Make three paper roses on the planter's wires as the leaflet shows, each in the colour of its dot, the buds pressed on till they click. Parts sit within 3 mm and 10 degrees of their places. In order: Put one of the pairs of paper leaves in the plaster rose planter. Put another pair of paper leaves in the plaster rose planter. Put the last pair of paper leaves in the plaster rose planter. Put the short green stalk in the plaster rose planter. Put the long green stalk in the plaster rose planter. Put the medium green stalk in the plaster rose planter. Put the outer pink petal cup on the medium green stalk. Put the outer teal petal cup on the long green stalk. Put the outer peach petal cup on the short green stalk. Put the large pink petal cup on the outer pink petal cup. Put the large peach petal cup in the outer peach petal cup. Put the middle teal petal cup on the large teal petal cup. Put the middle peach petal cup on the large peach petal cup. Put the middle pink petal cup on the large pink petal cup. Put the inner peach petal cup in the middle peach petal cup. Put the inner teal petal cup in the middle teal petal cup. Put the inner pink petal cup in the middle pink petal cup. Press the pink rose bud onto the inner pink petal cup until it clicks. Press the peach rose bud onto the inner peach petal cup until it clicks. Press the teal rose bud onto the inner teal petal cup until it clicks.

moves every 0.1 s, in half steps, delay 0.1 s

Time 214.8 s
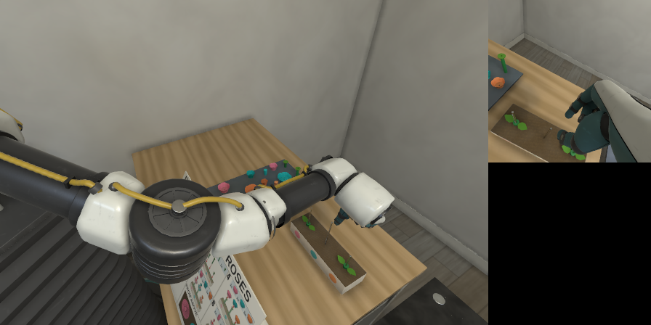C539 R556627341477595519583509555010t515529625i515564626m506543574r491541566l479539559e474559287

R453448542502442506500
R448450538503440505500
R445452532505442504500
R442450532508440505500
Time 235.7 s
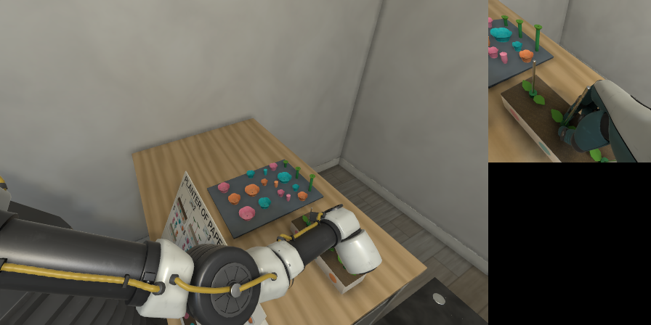C539 R553660342474594523566500575002t515534624i516558626m506544572r490540564l479539558e484582281

R494498499t500496500i500504500
Rt500495500i500505500
hold
Rt500496500i499504500
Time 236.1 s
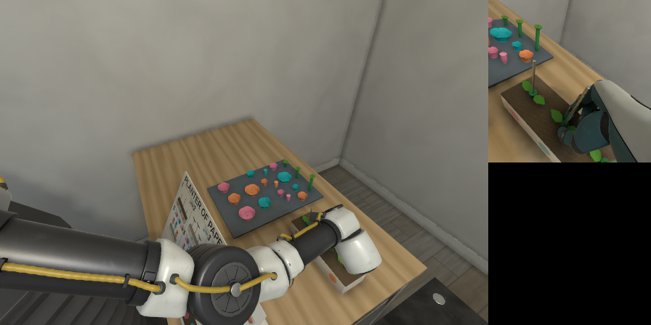C539 R554660342474594523566500575005t516532624i516560625m506544572r490540564l479539558e484582281

Rt500496500i499504500
R494494499t500495500i499504500
R496486498t499496501
R496470498i499503501
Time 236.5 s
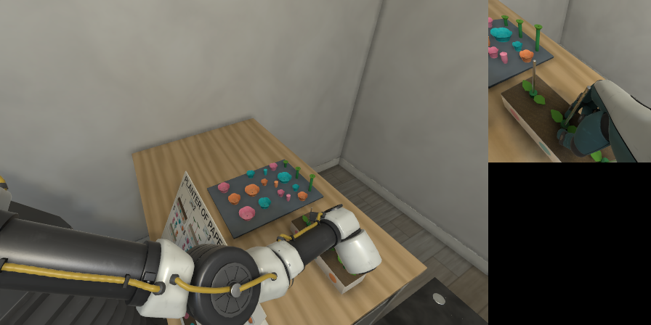C539 R553660342474594523566500575009t516529624i516563625m506544572r490540564l479539558e484582281

R496442498t500501500i500499500m500500502r500500502l500500502
R496420498t500502500i500499500
R496400498t500502500
R496390500
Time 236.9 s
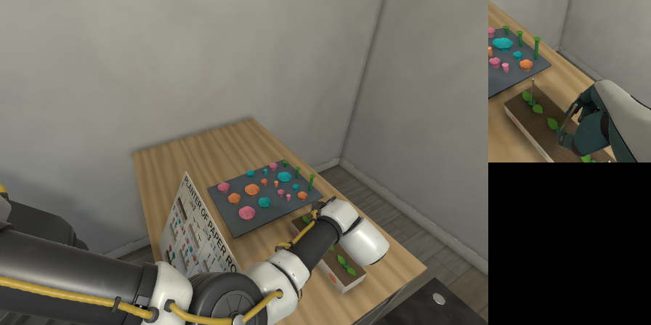C539 R554648341475594522566500575011t515528624i515564626m507543574r490540566l478539559e485581271

R496394500
R496406500
R496430500
R497452502
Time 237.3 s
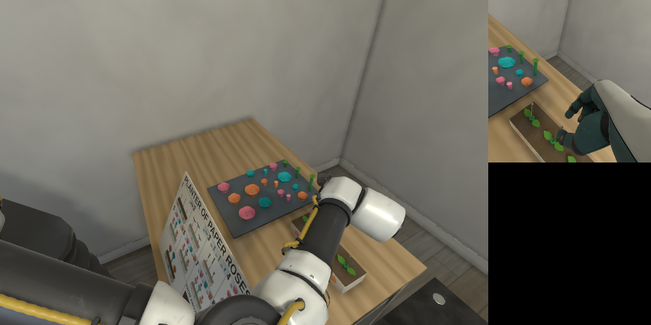C539 R553628341475594522566500575010t515529624i515564626m507543574r490540566l478539560e491569258

R497468502
R497480499
hold
R497494499
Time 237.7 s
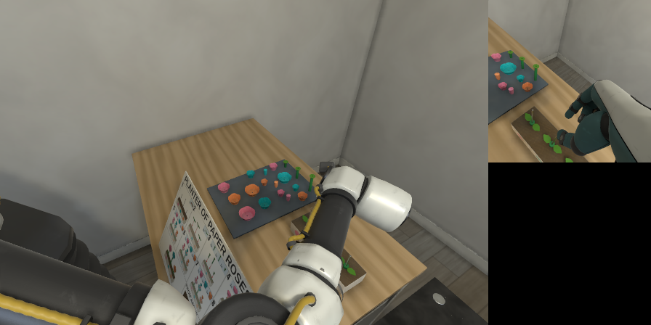C539 R553622342474594523566500575010t515529624i515564626m507543574r490540566l478539560e493563256

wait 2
B500500501
B502502509
B505507523
B509512539
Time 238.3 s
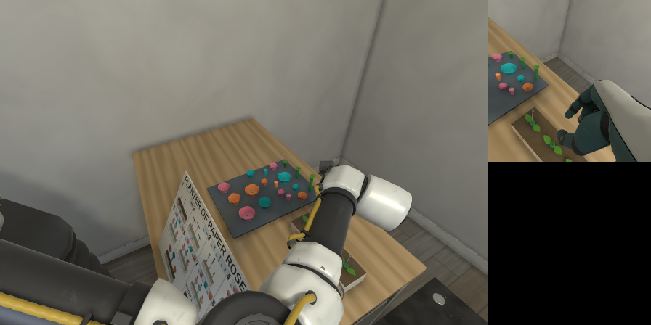C539 R553622342474594523565500576010t515529624i515564626m507543574r490540566l478539560e493563257

B512516553
B514518563
B514520569
B514520569
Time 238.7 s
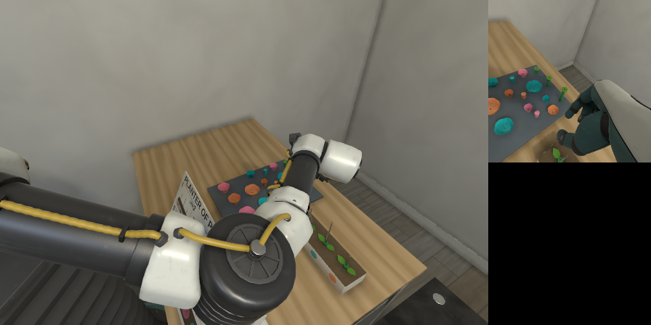C539 R538622375471594518553500585010t515529624i515564626m507543574r490540566l478539560e492563281

B514519564
B512516555
B509513545
B506507528
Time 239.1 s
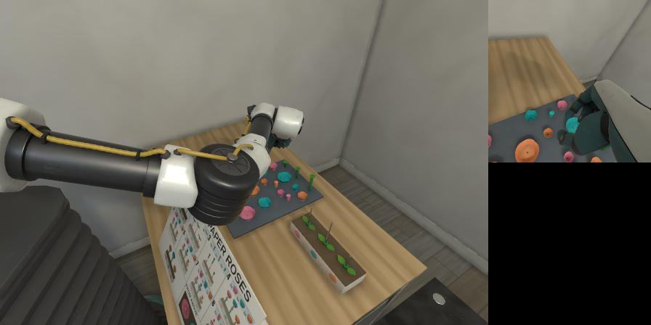C539 R512622413468594512536500593010t515529624i515564626m507543574r490540566l478539560e485563311

B503503514
B504498510
B509493522
B517489538
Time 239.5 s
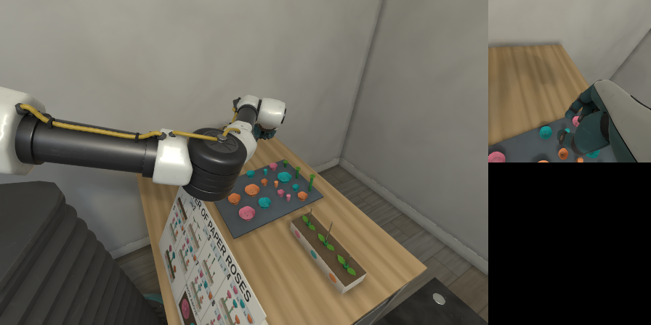C539 R503622423468594510530500595010t515529624i515564626m507543574r490540566l478539560e482563321

B523486552
B528483563
B530482569
B530482571
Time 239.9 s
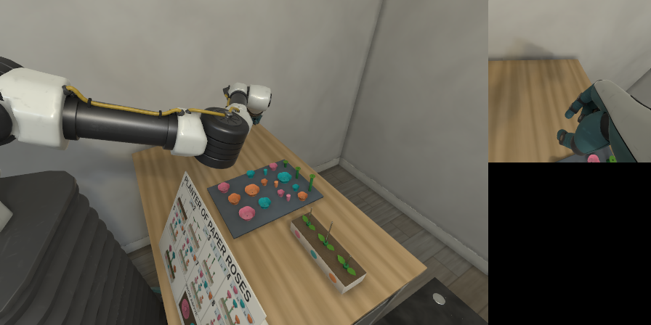C539 R489622452466594506516500599010t515529624i515564626m507543574r490540566l478539560e482564348

B528483566
B526484560
B521487549
B514491534
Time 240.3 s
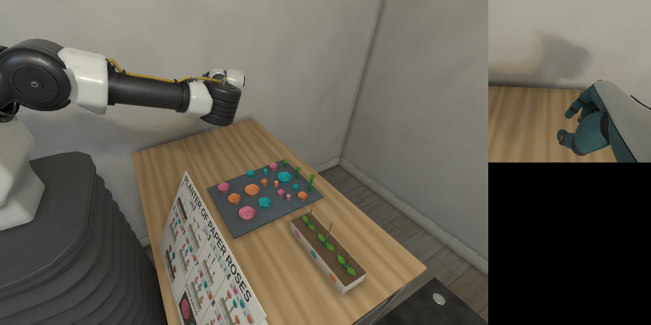C539 R462623488466594499496500600010t515529624i515564626m507543574r490540566l478539560e478563384

B507496517
hold
hold
hold
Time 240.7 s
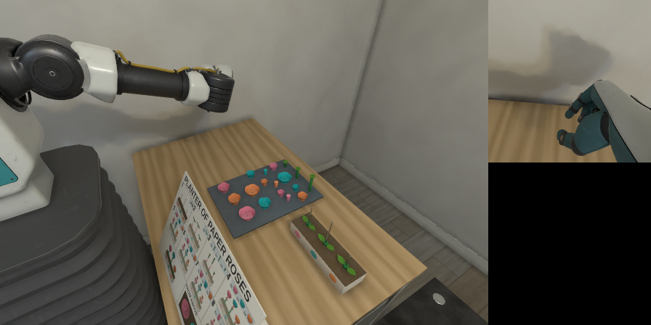C539 R452623498466594496489500599010t515529624i515564626m507543574r490540566l478539560e475562395

hold
hold
hold
hold
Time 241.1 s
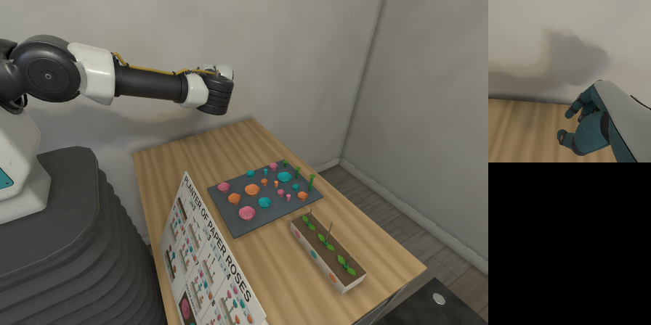C539 R452622497466594497490500599010t515529624i515564626m507543574r490540566l478539560e474563395

hold
hold
hold
R504500495496504500500t500494500i500507500
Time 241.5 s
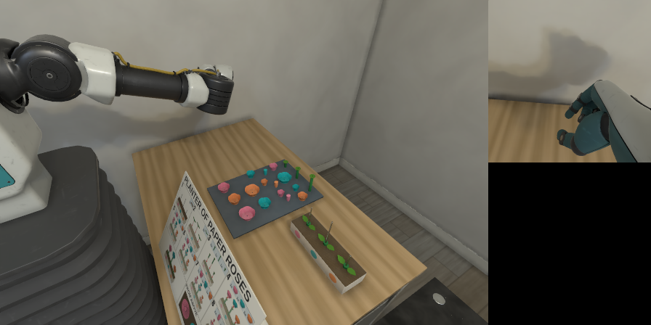C539 R452622498466594497490500599010t515529624i515564626m507543574r490540566l478539560e474563395

R512504493492510503500
R525512487486520504500
R539518483480528506500t500498500
R551522475473538505500
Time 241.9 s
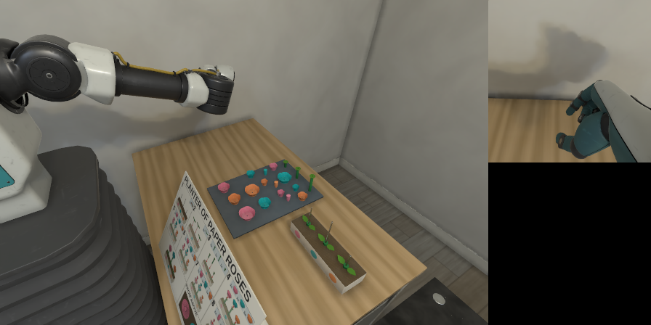C539 R455624496464593494497505600019t515523624i515571626m507544574r490540566l478539560e474562395

R557526471471544506500
R564526467468550506500
R563526465470550505500
R561524462472550504500
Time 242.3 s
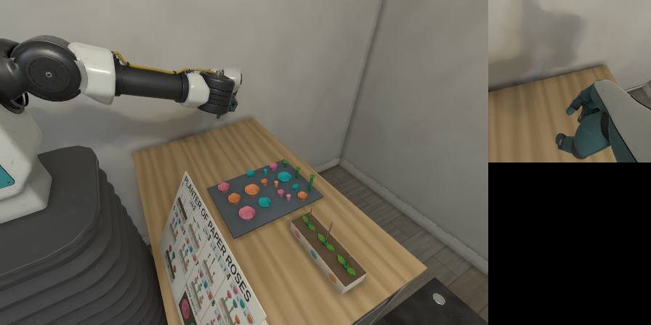C539 R467630491456589487526526593020t515523624i515571626m507544574r490540566l478539560e475562394

R561524459471552502500
R561522459472552501500
R562522456474554500500
R560520453476554499500
